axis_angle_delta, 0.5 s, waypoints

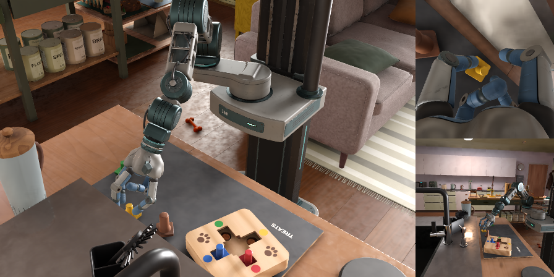R 644 28 835, 55 -3 -84, -6 -100 0, 38, tips 0 -29 158, 48 0 158, 0 28 157, 23 0 98. Camera 1205 759 1712, -62 -51 -59, -64 77 0

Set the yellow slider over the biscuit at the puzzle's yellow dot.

position: 0.1 0.0 -0.3; rotation: 0.36 -0.88 0.31 0.1; gripper: 2.0; thumb: 0.0 1.1 0.0; index: 0.1 0.0 0.0; middle: 0.0 -0.7 0.1; ring: 0.0 0.0 0.0
